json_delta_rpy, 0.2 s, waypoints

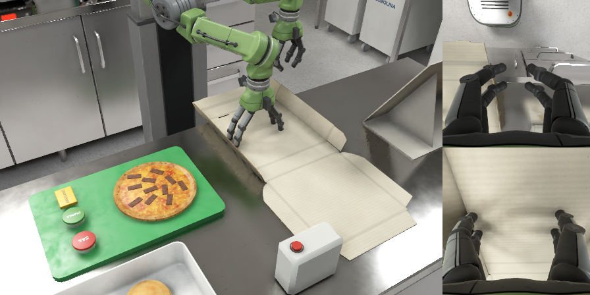R 557 -45 15, 0 0 -100, 0 100 0, 126, tips 18 -74 147, 18 74 147, -18 74 147, -18 -74 147. L 371 185 81, 0 0 -100, 1 100 0, 34, tips 19 25 146, 18 -25 146, -18 -25 146, -18 24 146. Base. Camera 1381 -633 780, -67 39 -63, 50 87 0

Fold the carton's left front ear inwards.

{"right": {"position": {"x": -0.4, "y": -1.0, "z": -5.5}, "rotation": {"roll": -0.1, "pitch": 0.1, "yaw": 0.3}, "grip": 0.93, "thumb": {"thumb_x": 0.0, "thumb_y": 3.0, "thumb_z": 1.0}, "index": {"index_x": 0.0, "index_y": -2.3, "index_z": 1.2}, "middle": {"middle_x": 0.0, "middle_y": -3.1, "middle_z": 1.1}, "ring": {"ring_x": 0.0, "ring_y": 3.4, "ring_z": 1.3}}, "left": {"position": {"x": 0.3, "y": 2.6, "z": -7.5}, "rotation": {"roll": 0.0, "pitch": 0.1, "yaw": 0.0}, "thumb": {"thumb_x": 0.0, "thumb_y": 0.3, "thumb_z": 0.1}, "index": {"index_x": 0.0, "index_y": -0.4, "index_z": 0.1}, "middle": {"middle_x": 0.0, "middle_y": -0.4, "middle_z": 0.1}, "ring": {"ring_x": 0.0, "ring_y": 0.4, "ring_z": 0.1}}, "base": {"forward": -0.1, "left": 0.0, "turn_left": 0.0}}
